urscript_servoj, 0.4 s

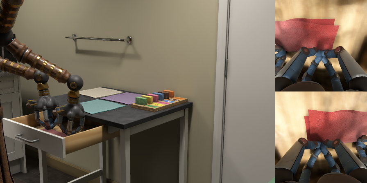R joints -87 52 141 100 -26 -69 -97, 373 -83 727, 0 21 -98, 71 69 15, 2, tips 0 -13 173, 8 -2 171, 0 8 171, -13 3 173. L joints 78 35 -138 100 30 -63 11, 373 85 726, 0 -21 -98, -70 69 -15, 0, tips 0 12 173, 10 3 171, 0 -6 169, -12 -3 174. Torso joints 563. Base. Camera -778 -1557 1327, 74 64 -20, 66 -75 0
servoj([-1.5127, 0.9109, 2.4659, 1.7394, -0.4533, -1.2041, -1.6893]) # right
rq_move(253) # right
set_thumb([0.000, -0.013, 0.173]) # right
set_index([0.008, -0.002, 0.171]) # right
set_middle([0.000, 0.008, 0.171]) # right
set_ring([-0.013, 0.003, 0.173]) # right
servoj([1.3550, 0.6152, -2.4085, 1.7374, 0.5322, -1.1014, 0.1939]) # left
rq_move(255) # left
set_thumb([0.000, 0.012, 0.173]) # left
set_index([0.010, 0.003, 0.171]) # left
set_middle([0.000, -0.006, 0.169]) # left
set_ring([-0.012, -0.003, 0.174]) # left
set_torso([0.563])
set_base([0.000, 0.000, 0.0000])

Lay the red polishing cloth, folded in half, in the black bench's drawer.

servoj([-1.5159, 0.9177, 2.4633, 1.7563, -0.4558, -1.2141, -1.6906]) # right
rq_move(223) # right
set_thumb([0.000, -0.028, 0.178]) # right
set_index([0.027, 0.000, 0.178]) # right
set_middle([0.000, 0.027, 0.178]) # right
set_ring([-0.027, 0.000, 0.178]) # right
servoj([1.3565, 0.6222, -2.4083, 1.7563, 0.5328, -1.1125, 0.2006]) # left
rq_move(223) # left
set_thumb([0.000, 0.028, 0.178]) # left
set_index([0.027, 0.000, 0.177]) # left
set_middle([0.000, -0.027, 0.177]) # left
set_ring([-0.026, 0.000, 0.178]) # left
set_base([0.000, 0.000, -0.0004])
